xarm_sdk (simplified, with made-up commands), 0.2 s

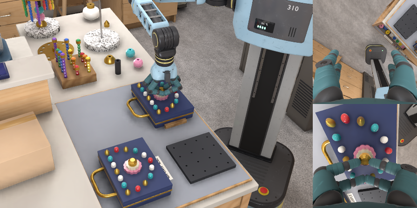R 421 -281 77, -1 0 -100, -63 77 1, 14, tips 19 -15 109, 19 15 109, -19 5 105, -19 -6 104. L 474 234 343, 0 0 -100, 0 -100 0, 112, tips 19 66 131, 19 -66 131, -19 -66 131, -19 66 131. Base. Camera 1408 128 920, -71 -31 -64, -42 90 3
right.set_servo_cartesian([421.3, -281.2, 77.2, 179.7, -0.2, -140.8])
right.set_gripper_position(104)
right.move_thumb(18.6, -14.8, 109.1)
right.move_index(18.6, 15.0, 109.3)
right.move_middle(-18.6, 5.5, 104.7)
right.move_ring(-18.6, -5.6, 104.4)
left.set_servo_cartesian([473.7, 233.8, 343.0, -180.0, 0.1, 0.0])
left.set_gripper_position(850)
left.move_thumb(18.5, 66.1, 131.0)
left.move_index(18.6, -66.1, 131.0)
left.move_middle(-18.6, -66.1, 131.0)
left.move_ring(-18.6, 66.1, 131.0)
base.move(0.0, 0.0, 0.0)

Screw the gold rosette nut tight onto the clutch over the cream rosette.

right.set_servo_cartesian([425.6, -292.9, 75.5, 179.8, -0.1, -179.3])
right.set_gripper_position(0)
right.move_thumb(18.6, -2.8, 100.6)
right.move_index(18.6, -2.9, 95.7)
right.move_middle(-18.6, -2.0, 98.8)
right.move_ring(-18.6, 1.4, 98.6)
left.set_servo_cartesian([473.8, 233.7, 343.0, -180.1, 0.1, 0.0])
base.move(0.1, 0.0, 0.0)
